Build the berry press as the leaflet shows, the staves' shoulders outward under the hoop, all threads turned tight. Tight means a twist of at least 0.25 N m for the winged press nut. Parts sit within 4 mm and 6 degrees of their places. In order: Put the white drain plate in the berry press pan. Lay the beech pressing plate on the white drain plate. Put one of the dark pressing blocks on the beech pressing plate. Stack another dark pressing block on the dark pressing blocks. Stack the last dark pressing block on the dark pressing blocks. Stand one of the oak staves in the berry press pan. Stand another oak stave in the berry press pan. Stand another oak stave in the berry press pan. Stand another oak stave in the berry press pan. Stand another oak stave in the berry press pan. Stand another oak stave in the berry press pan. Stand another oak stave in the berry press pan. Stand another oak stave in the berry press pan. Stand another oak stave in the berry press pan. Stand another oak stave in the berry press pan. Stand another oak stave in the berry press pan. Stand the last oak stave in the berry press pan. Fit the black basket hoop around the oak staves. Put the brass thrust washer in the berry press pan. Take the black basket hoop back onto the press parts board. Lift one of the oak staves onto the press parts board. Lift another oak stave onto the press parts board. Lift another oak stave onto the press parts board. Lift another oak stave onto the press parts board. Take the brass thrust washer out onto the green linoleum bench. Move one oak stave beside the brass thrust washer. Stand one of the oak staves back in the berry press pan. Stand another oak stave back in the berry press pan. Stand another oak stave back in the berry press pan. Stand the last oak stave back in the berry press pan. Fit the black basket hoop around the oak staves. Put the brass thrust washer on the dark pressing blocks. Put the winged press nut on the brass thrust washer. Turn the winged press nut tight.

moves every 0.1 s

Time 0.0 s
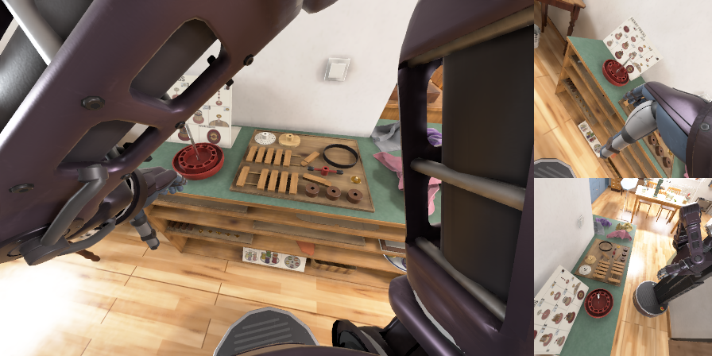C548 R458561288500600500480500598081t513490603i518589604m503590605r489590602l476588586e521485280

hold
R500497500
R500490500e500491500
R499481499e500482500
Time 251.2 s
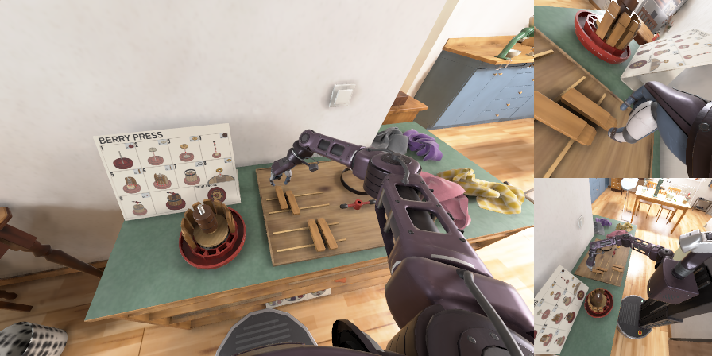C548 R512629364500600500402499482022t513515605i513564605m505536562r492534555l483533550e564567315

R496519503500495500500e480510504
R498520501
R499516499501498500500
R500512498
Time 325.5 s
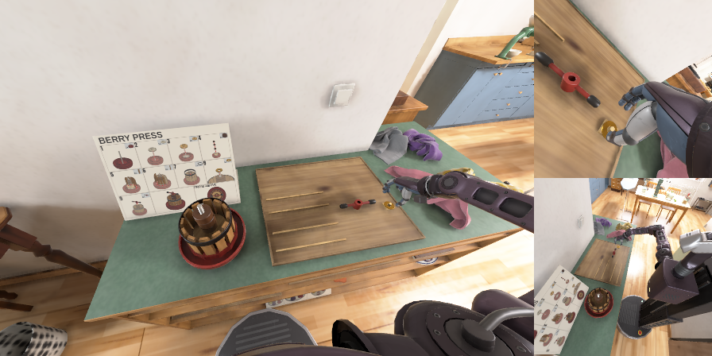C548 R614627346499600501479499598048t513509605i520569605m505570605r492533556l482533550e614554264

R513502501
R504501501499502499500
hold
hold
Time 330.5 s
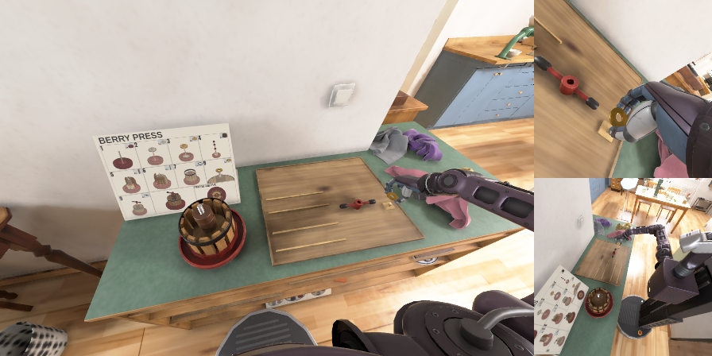C548 R610624346500600500480500598030t513517605i520560605m505559605r491535550l482534545e614553263

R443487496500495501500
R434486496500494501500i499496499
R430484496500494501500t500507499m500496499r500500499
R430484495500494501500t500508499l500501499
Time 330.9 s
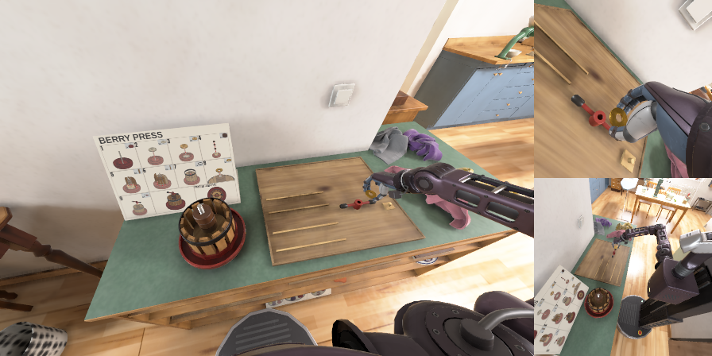C548 R587619345499600501473499596029t513517605i520559605m505559605r491535550l482534545e615552263

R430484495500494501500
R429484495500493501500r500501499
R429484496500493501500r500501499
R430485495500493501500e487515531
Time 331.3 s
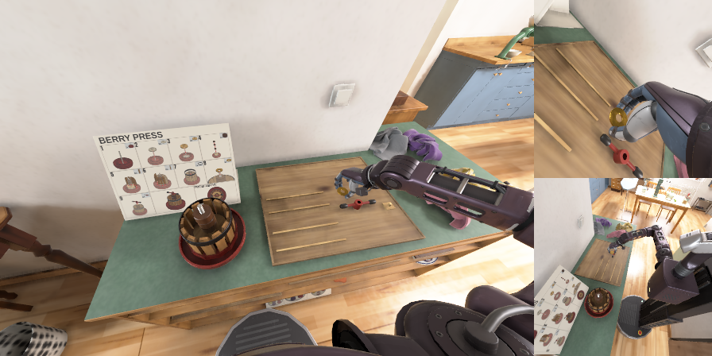C548 R560613343498600501465499593029t513517605i520559605m505559605r491536549l482535544e612557270

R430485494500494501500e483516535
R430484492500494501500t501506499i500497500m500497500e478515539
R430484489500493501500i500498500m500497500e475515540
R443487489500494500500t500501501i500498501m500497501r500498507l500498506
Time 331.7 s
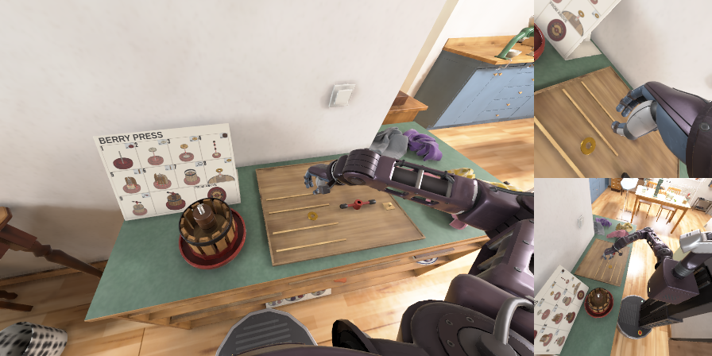C548 R534607340497600501457498590016t513526603i520555604m505554604r492536549l482535544e604563285

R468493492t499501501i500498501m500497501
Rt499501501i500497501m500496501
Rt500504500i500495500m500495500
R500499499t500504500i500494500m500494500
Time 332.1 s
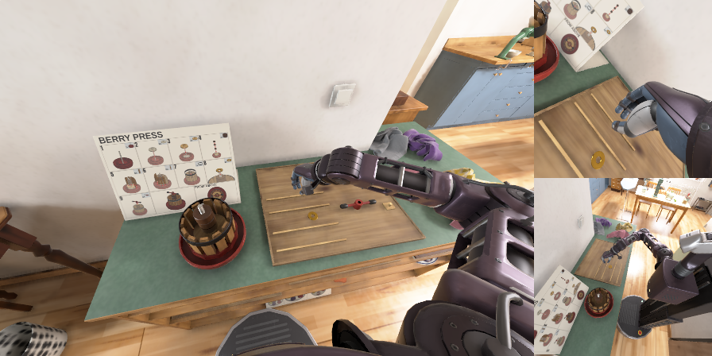C548 R526605338497600501454498589010t513528604i520552606m505549606r492534555l482533550e600564290

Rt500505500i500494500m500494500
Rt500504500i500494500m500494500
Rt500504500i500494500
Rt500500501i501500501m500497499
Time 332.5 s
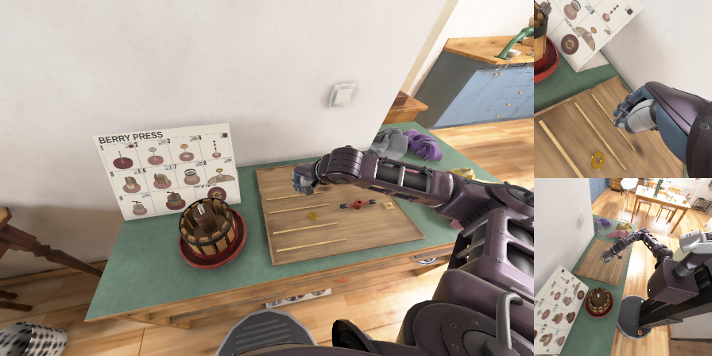C548 R526605338497600501454498589000t513533605i520545606m505543606r492534555l482533550e600564290

Rt499488503i501515503m499493491
Rt499472502i498530502m499489475
Rt500464498i495536498m499494464
Rt501471496i494527496m501502469
